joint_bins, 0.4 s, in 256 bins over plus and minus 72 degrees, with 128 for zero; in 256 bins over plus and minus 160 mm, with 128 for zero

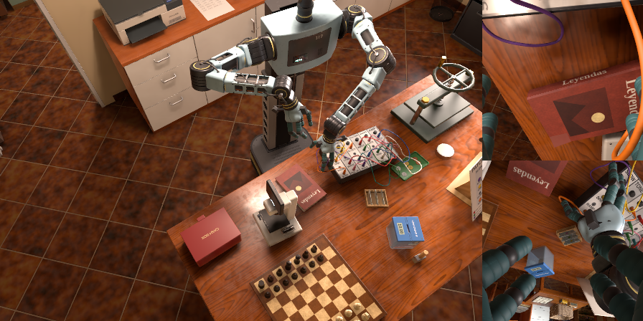R joints 127 70 -114 128 100 -66 -76, 438 -183 1146, 32 30 -90, -69 73 0, 48, tips 19 -32 131, 19 32 131, -19 32 131, -19 -32 131. L joints 94 -4 -125 73 -69 50 64, 454 -78 900, -1 -15 -99, 100 -8 0, 112, tips 19 66 131, 19 -66 131, -19 -66 131, -19 65 131. Torso joints 782. Base. Camera 1139 -649 2265, -51 14 -85, 37 93 -6

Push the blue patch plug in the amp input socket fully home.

128 128 128 128 128 128 128 110 128 128 128 128 128 128 128 128 128 128 128 128 135 132 131 134 130 132 129 255 128 128 128 128 128 128 128 128 128 128 128 128 128 128 128 128
